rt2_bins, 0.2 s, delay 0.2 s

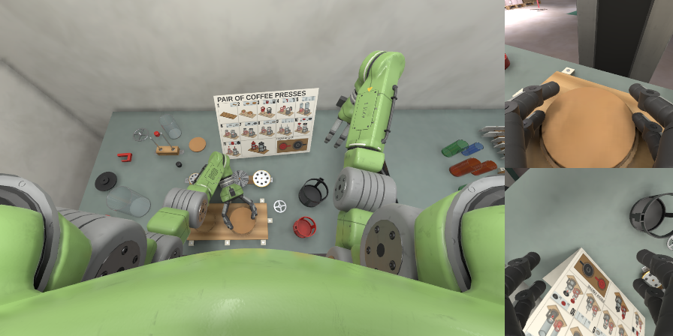R 504 -312 261, 0 0 -100, -84 54 0, 105, tips 18 -61 147, 18 60 146, -18 60 146, -18 -60 146. L 224 40 40, -85 -39 -36, -41 91 0, 76, tips 18 52 148, 18 -40 147, -18 -59 147, -18 59 147. Base. Head 0 66. Camera 93 -1 853, 40 0 -91, 0 -100 0

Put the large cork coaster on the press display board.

0 128 128 128 128 128 128 43 128 128 128 128 128 128 128 128 128 128 128 128 128 128 128 128 128 128 22 128 128 128 128 128 128 128 127 128 128 129 128 128 128 128 128 128
